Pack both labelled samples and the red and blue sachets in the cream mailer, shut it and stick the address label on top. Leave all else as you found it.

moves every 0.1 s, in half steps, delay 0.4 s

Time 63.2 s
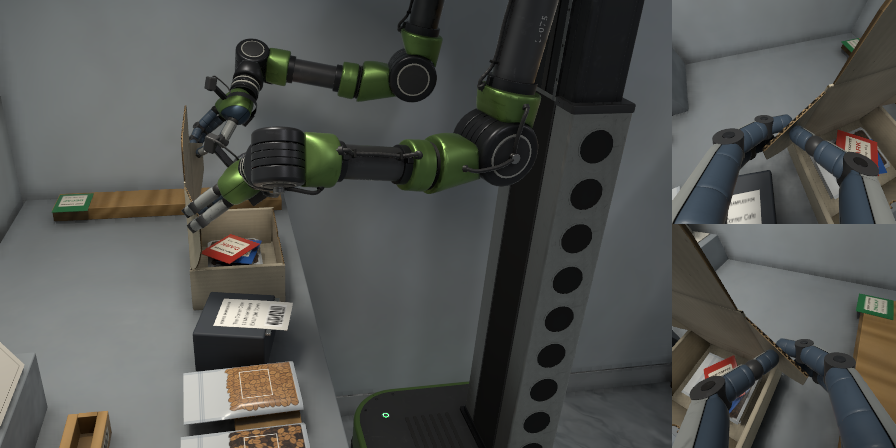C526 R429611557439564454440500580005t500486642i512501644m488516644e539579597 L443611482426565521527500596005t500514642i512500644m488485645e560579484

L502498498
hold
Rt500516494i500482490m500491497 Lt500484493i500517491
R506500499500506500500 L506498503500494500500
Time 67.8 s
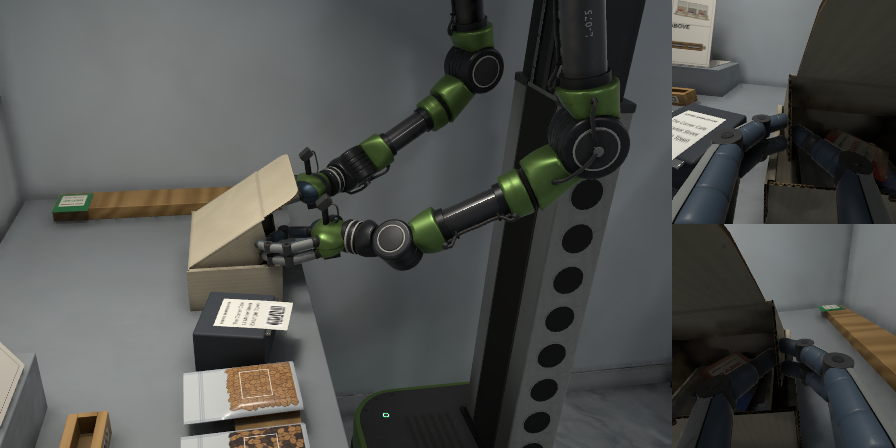C526 R459634552402512482482501598000t500487644i512501645m488503641e574576607 L469634497403512481481500598001t500514644i512495646m488497641e596576487

Li500486501m500482504
Li500495501m500492502
Lt500501500i500501500m500498500
L500498498i500502500m500502500
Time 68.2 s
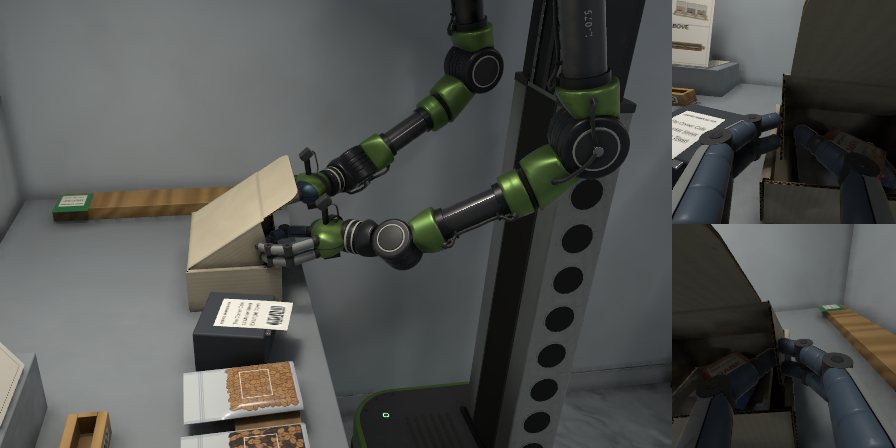C526 R459634552402512482482501598000t500487645i512501645m488503641e574576607 L469634498403512481481500598017t500521645i512486645m488487643e596576487

L516492501490508500500i500502500
Rt500514494m500497497 L542482502469522502500
L566472508447534500500
L574464516431540497500
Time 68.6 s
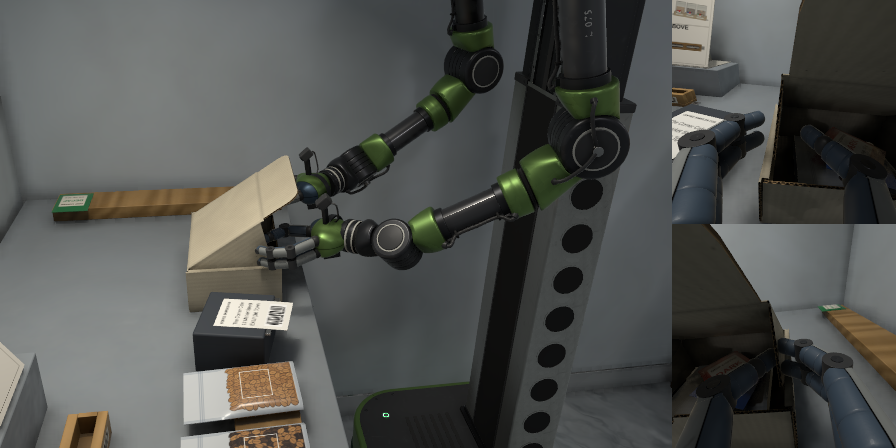C526 R459634552402512482482501598000t500487645i512501645m488503641e574576607 L469634498403512481481500598036t500526645i512473646m488473647e596576487

L572462528422540491500
L562458538417538488500
L555456545413536485500
L548452546411534485500
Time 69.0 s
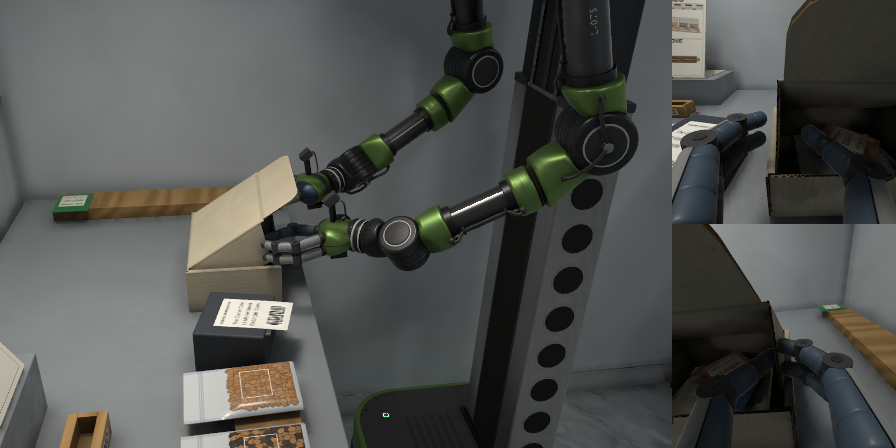C526 R459634552402512482482501598000t500487645i512501645m488503641e574576607 L472632498402510486487508599035t500526645i512474646m488474647e601575489

L544450545411534485500
L540446544413532487500
L532444547414526492500
L517438550417518498500
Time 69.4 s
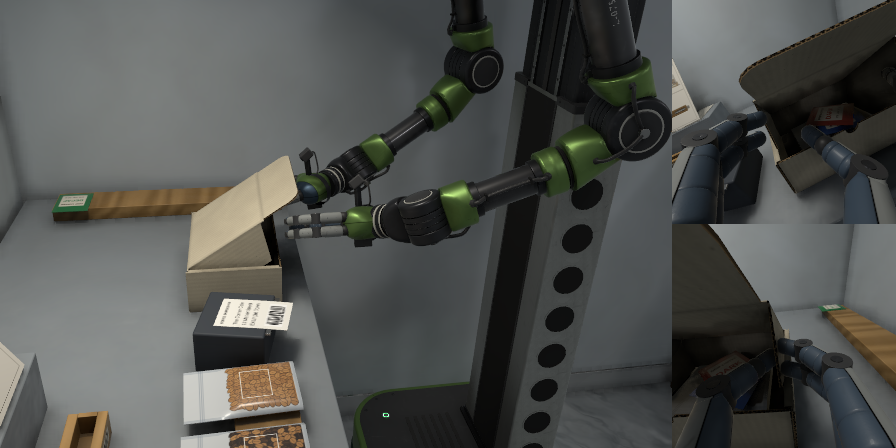C526 R459634552402512482482501598000t500487645i512500645m488503640e574576607 L483627503401513503509546588035t500526645i512475646m488474647e613570491

L498432551421510507500
L478428551428502515500
L463438544439498519500
L450464527459496514500
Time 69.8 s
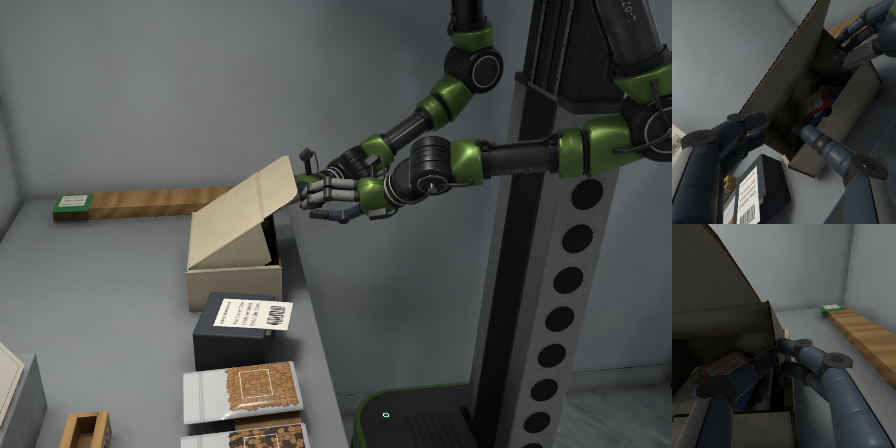C526 R459634552402512482482501598000t500487645i512500645m488503640e574576607 L490620511404525513528578555035t500526645i512475646m488474647e619566477

L443492510
L440514497
L445520491
L463516493
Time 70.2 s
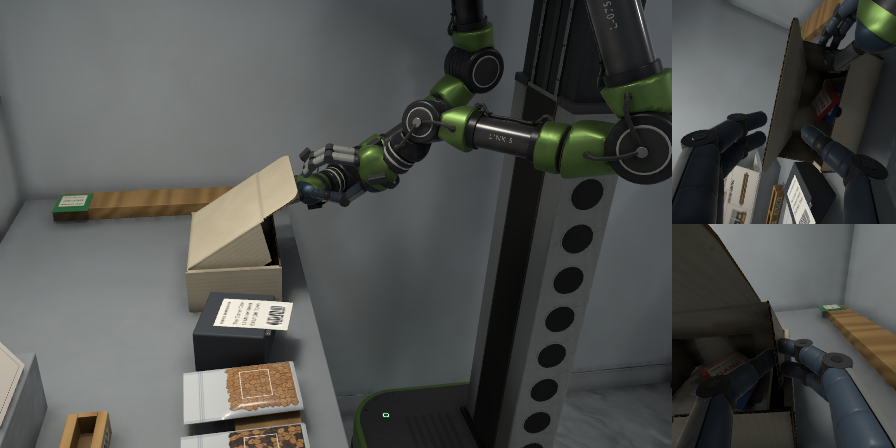C526 R459634552402512482482501598000t500487645i512500645m488503640e574576607 L490611519404528510529594517035t500526645i512475646m488474647e606569462

L480508496
hold
Ri500473482m500498500 L498500500
hold
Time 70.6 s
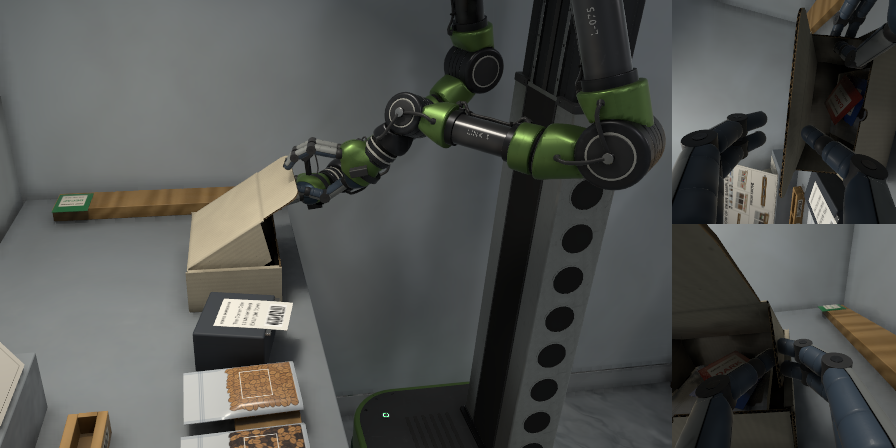C526 R459634552402512482482501598000t500487645i512500645m488503640e574576607 L480609521403524504524597504035t500526645i512475646m488474647e600573467

hold
hold
hold
L500500500
L500502502
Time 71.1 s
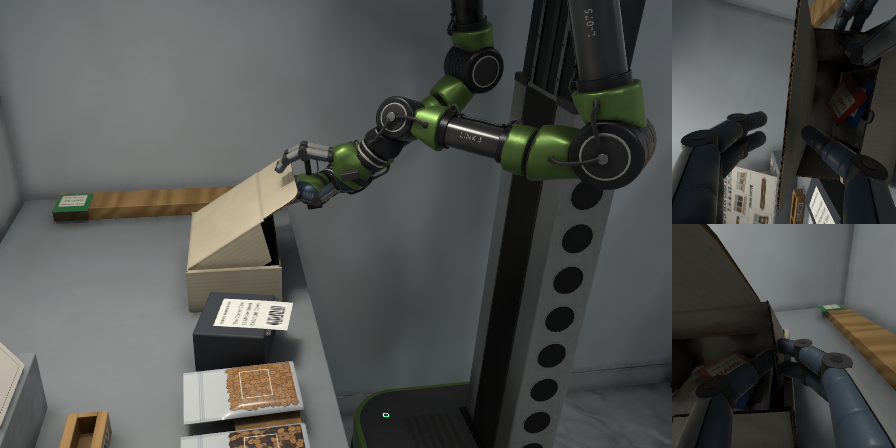C526 R459634552402512482482501598000t500487645i512500645m488503641e574576607 L478610521403524504524597504035t500526645i512475646m488474647e599574469

hold
hold
L500500500
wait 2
Lt500495500i500504500m500505500
hold
Li500504500m500505500
Lt500495500i500504500m500505500
Rm500497498 Lt500495500i500504500m500505500
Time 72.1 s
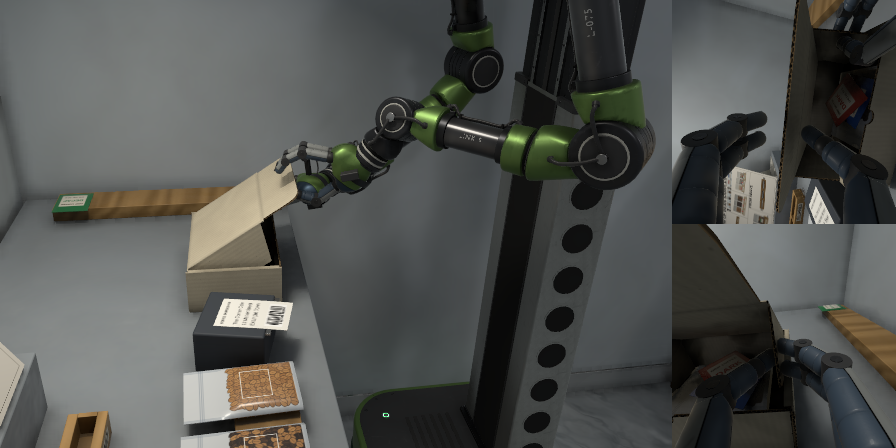C526 R459634552402513482482501598000t500487645i512500645m488503641e574576607 L478611521403524504524597504035t500526645i512475646m488475647e599574470

Li500504500m500505500
Lt500495500i500504500m500505500
Lt500495500i500504500m500505500
Li500504500m500505500
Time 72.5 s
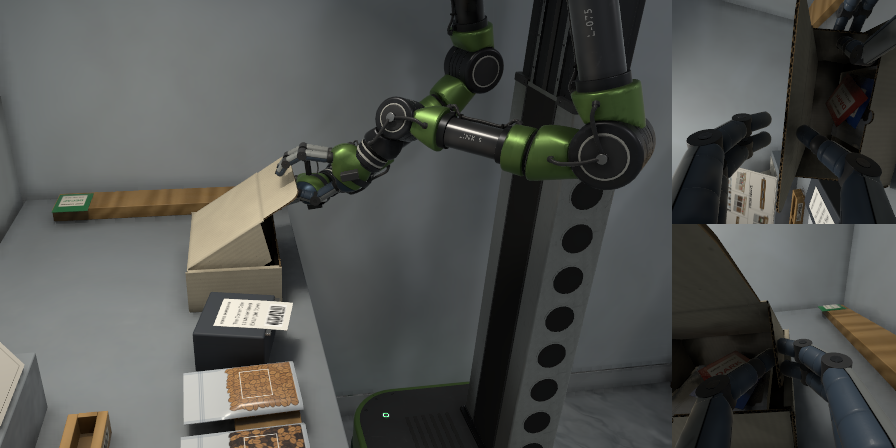C526 R459634552402513482482501598000t500487645i512500645m488503641e574576607 L478611521403524504524597504023t500520645i512479646m488481647e599574470

Lt500501500i500504500m500505500
Li500504500m500505500
Li500504501m500506500
Li500504500m500506500
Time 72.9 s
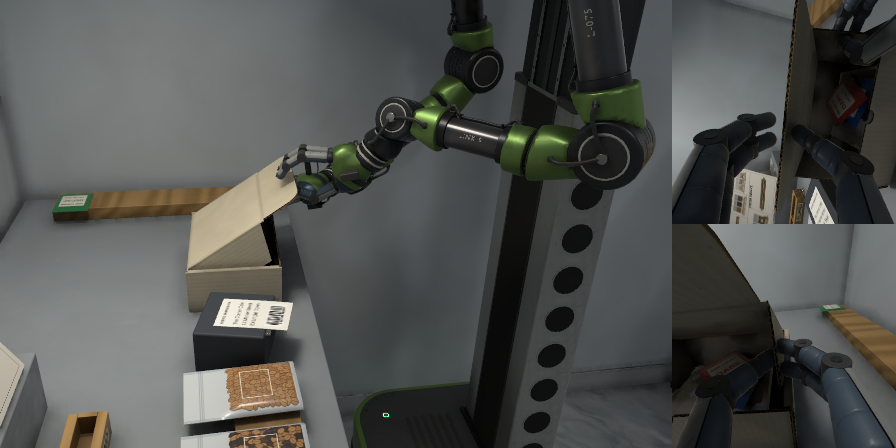C526 R459634552402512482482501598000t500487645i512500645m488502640e574576607 L478611521403524504524597504013t500515646i512484646m488486647e599574470

Li500505500
Li500506500
Li500505500
Lt500498499i500501499m500502499
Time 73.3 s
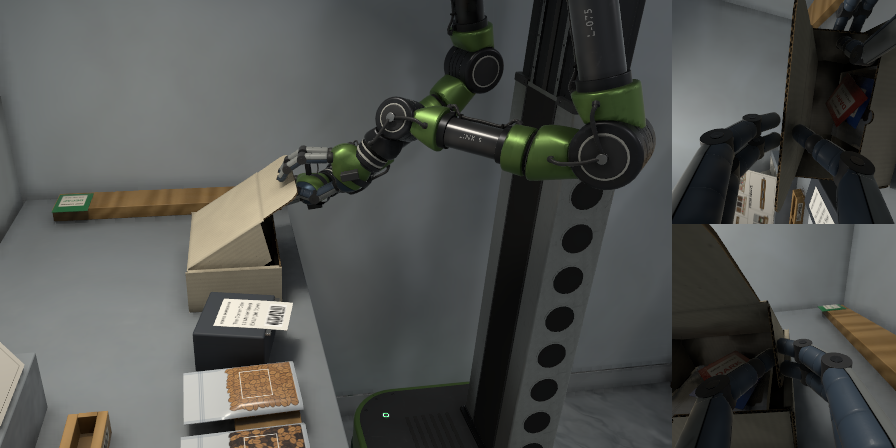C526 R459634552402512482482501598000t500486645i512500645m488502640e574576607 L478611521403524504524597504009t500517646i512488647m488492647e599574470

Lt500490497i500505497m500507497
Lt500495500i500502500m500501500
Lt500499500i500501500m500501500
Lt500491496i500508497m500509496
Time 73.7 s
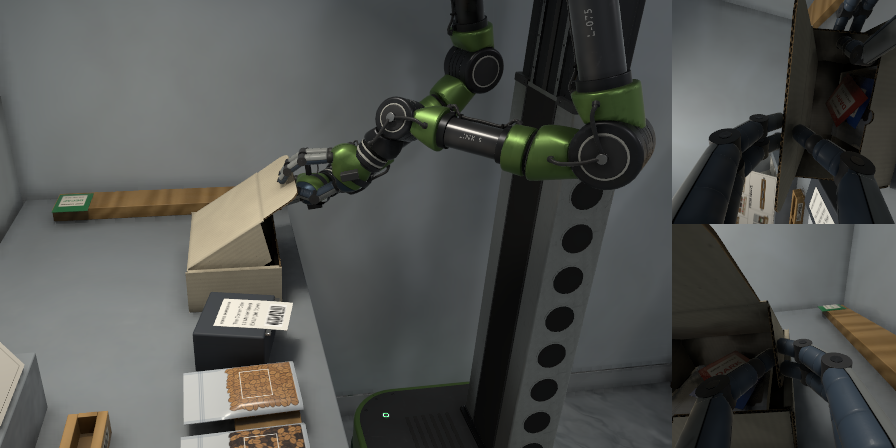C526 R459634552402512482482501598000t500486645i512500645m488502640e574576607 L478611521403524504524597504005t500517646i512493647m488495647e599574470

Lt500482490i500515492m500516491
L500502500499500504500t500478487i500517490m500519489
L505510497498500512500t500479489i500516491m500517490
L507516495496500520500i500517491m500518490
L509524496495500526500
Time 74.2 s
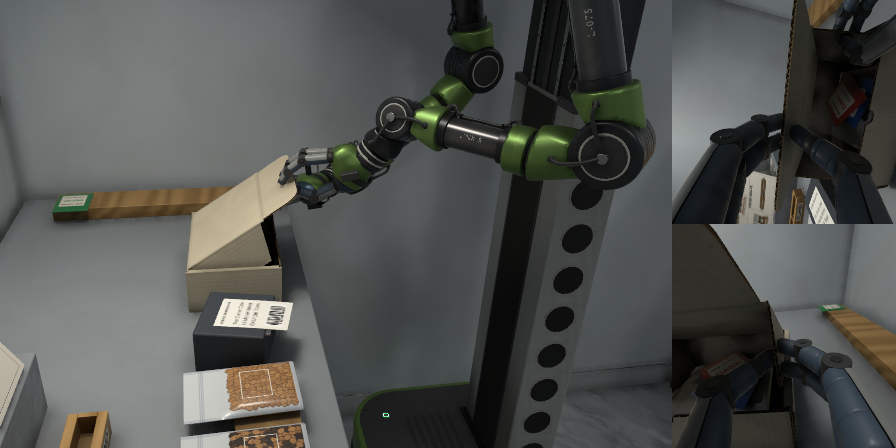C526 R459634552402512482482501598000t500486645i512500645m488502640e574576607 L478611521403524504524597504001t500514645i512495646m488497646e599574470

L507526495495500526500
L507528497495500524500
L506528499496500522500
L506528499497500518500
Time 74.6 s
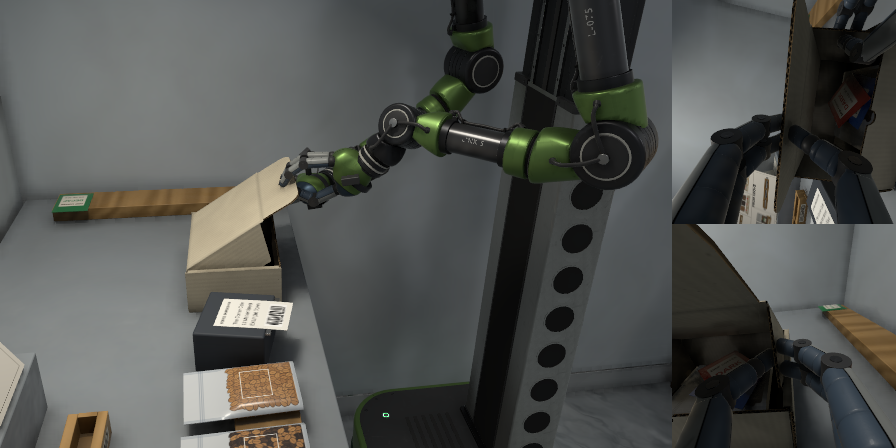C526 R459634552402512482482501598000t500486645i512500645m488502640e574576607 L478612520402520504520598503000t500512643i512496645m488498646e599573469

Ri500475482m500499500 L504526499497500514500
L504524499498500512500
L502522500
hold
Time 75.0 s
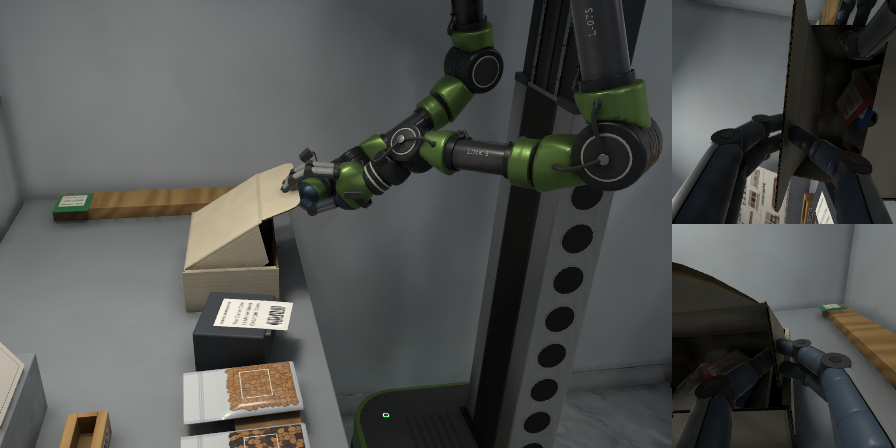C526 R459634552402513482482501598000t500486645i512499645m488502640e574576607 L479615520400505504505600501000t500511643i512496645m488498646e599573466

L500510502500500502500
hold
hold
hold
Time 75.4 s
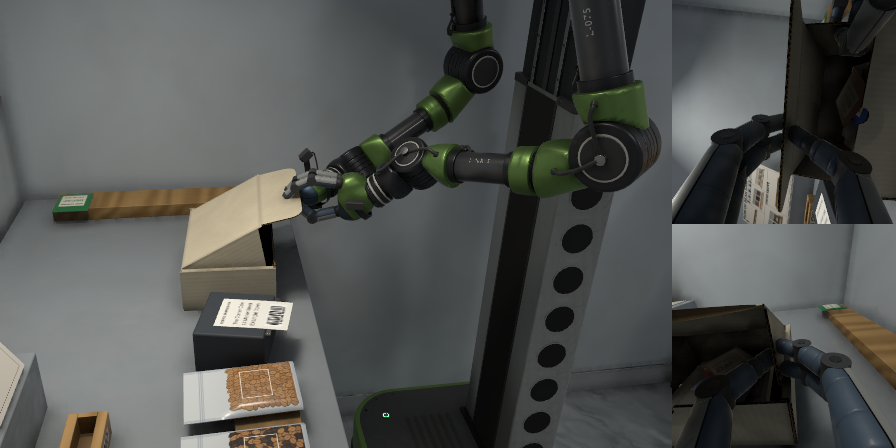C526 R459634552402513482482500598000t500486645i512499645m488502640e574576607 L480618520400499504499600500000t500511643i512496645m488498646e598573466

Rt500513495i500478486m500498499 Lt500481491m500519489
Rt500506498i500490495m500499500
Rt500499500i500501500m500501500
Rt500498500i500502500m500502500
Rt500497499i500503499m500503500
Rt500496499i500503499m500505500
Rt500489500i500518501m500515504
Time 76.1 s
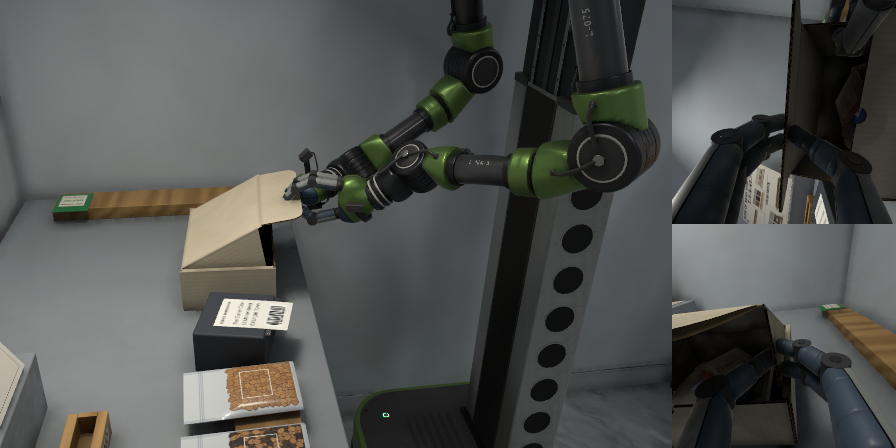C526 R459634552402513482482500598000t500485645i512499645m488502640e574576607 L480619520400498504498600500000t500511643i512496645m488498646e598573466

R500500500t500482501i500523502m500525505
Rt500485501i500522502m500523505
Rt500492500i500519501m500516503
Rm500508501
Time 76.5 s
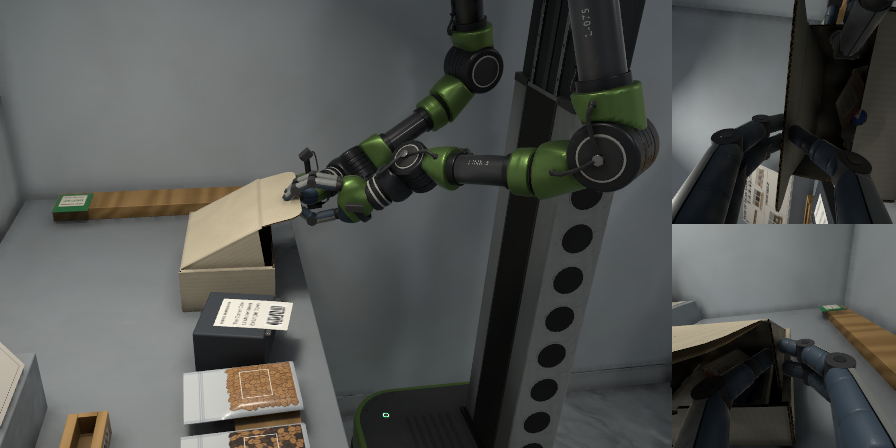C526 R459634552402512482482500598005t500482645i512502644m488505640e574576607 L479619520400499504499600500000t500511644i512497645m488498646e598573466

hold
Rm500502500
hold
R502498500
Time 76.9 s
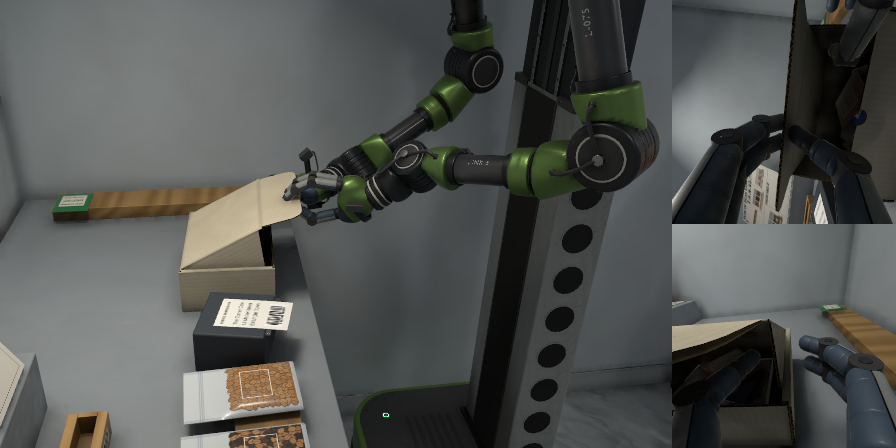C526 R459634552402513482482500598044t500466646i512526647m488529646e574576607 L479619520400499504499600500000t500511644i512497645m488498646e598573466

R520488514500496498500
R539478530499490494500
R540470548503492484500m500501500
R521468561508498477500
R481472568519506467500
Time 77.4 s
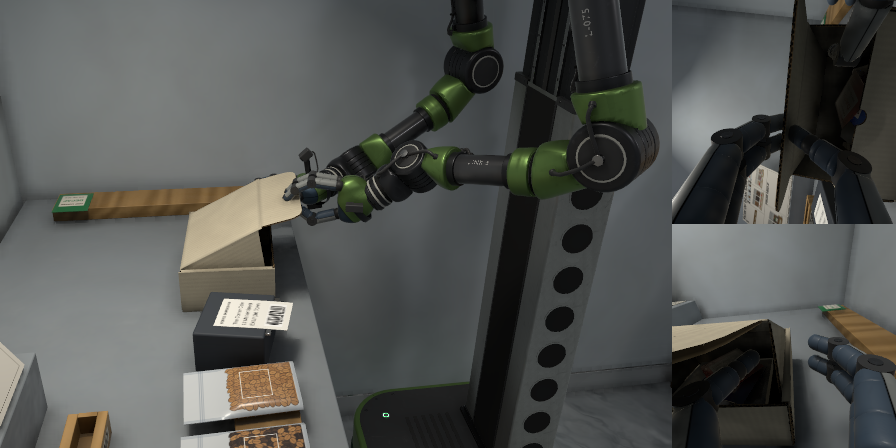C526 R459634552402513482482500598049t500466645i512533647m488532646e574576607 L479619520400499504499600500000t500511644i512497645m488498646e598573466

R442476568524514460500
R404478553524512450500 L498498500
R378480532520506441500 L496496499500500498500
R359482514515500432500 L492488498501500496500t500481491i500518490m500520489
